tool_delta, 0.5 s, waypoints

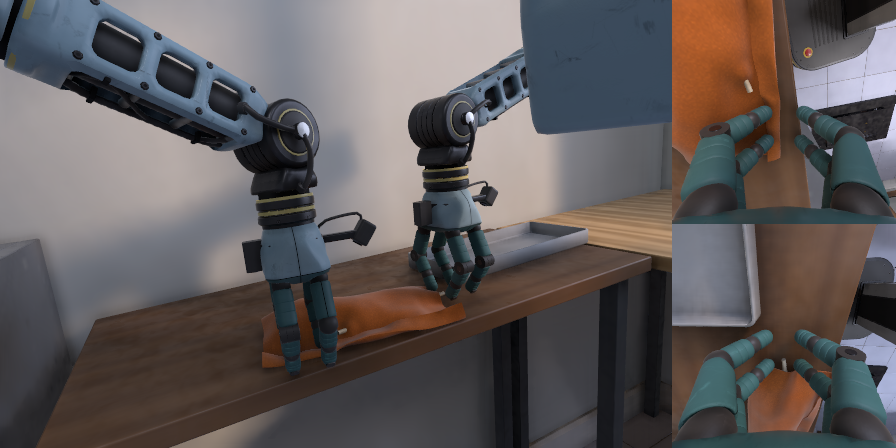R 143 196 514, 0 100 0, 47 0 -88, 22, tips 19 -19 131, 19 19 131, -19 19 131, -19 -19 131. L -52 199 374, 3 100 -8, 24 -9 -97, 24, tips 18 20 132, 19 -20 131, -19 -19 131, -19 20 131. Base. Camera 216, -2 18 98, 99 11 0

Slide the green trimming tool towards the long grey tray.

R500500506500500502487t500508500i500494500m500494500r500509500 L500500500500500500499t500500500i500500500m500498501r500500500 B500500500
